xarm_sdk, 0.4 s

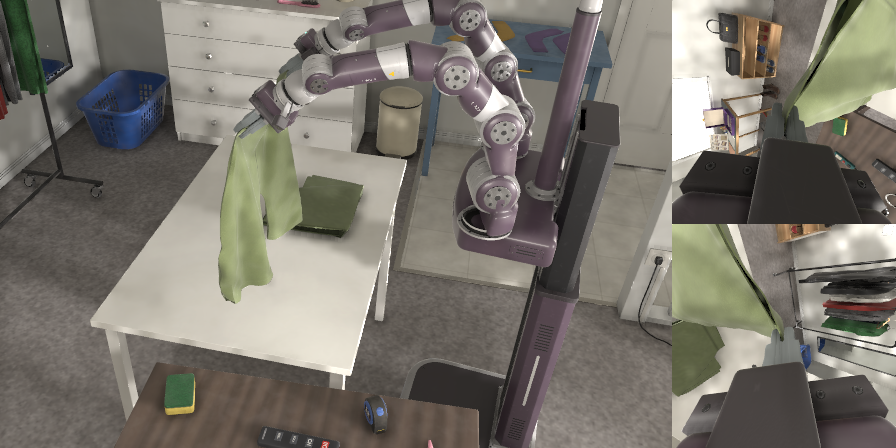R 635 9 558, 77 7 -64, 63 6 77, 3. L 606 338 557, 75 8 -66, -66 -8 -75, 7. Base. Camera 26 1530 1264, 23 -77 -59, -95 -31 3
right.set_servo_cartesian([634.8, 9.5, 557.6, 129.5, 0.2, 95.4])
right.set_gripper_position(28)
left.set_servo_cartesian([606.3, 337.6, 557.0, -131.4, -0.3, -83.3])
left.set_gripper_position(63)
base.move(0.0, 0.0, 0.0)

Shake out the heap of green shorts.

right.set_servo_cartesian([635.1, 9.3, 563.9, 129.5, 0.1, 95.4])
right.set_gripper_position(2)
left.set_servo_cartesian([606.6, 337.4, 563.5, -131.4, -0.3, -83.3])
left.set_gripper_position(37)
